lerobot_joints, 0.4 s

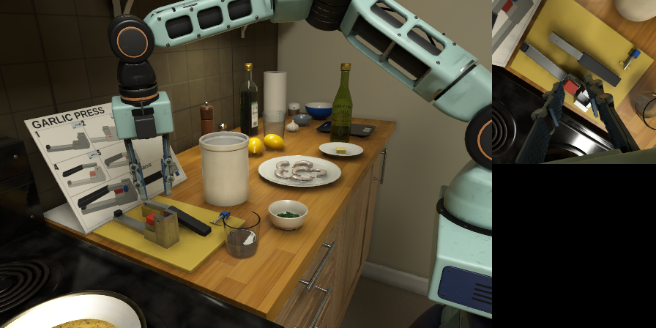R joints 8 52 57 75 -52 78 -87, 597 193 122, 10 -14 -99, -67 -74 4, 35. Torso joints 393. Base. Camera 132 638 401, 46 -81 -36, -87 -49 -2
{"j1.pos": 7.9, "j2.pos": 51.6, "j3.pos": 56.8, "j4.pos": 75.1, "j5.pos": -52.4, "j6.pos": 77.7, "j7.pos": -87.1, "grip.pos": 25, "t1.pos": 393.2, "forward.pos": 0.0, "left.pos": 0.0, "turn_left.pos": 0.0}

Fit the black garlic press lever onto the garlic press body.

{"j1.pos": 2.8, "j2.pos": 52.5, "j3.pos": 50.0, "j4.pos": 68.0, "j5.pos": -47.9, "j6.pos": 83.0, "j7.pos": -65.9, "grip.pos": 25, "t1.pos": 393.2, "forward.pos": 0.0, "left.pos": 0.0, "turn_left.pos": 0.0}
